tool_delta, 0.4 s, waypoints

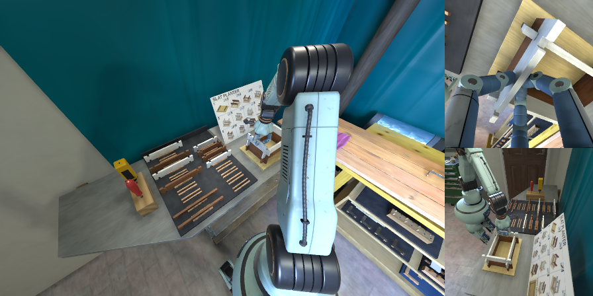R 200 570 571, -1 100 1, 81 0 59, 3, tips 0 -13 144, 5 6 142, -5 6 141. Base. Head -36 47. Camera 691, 0 73 68, 100 0 0

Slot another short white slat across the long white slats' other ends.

R500500504500500500517t500524484i476483478m524483478 B500500500
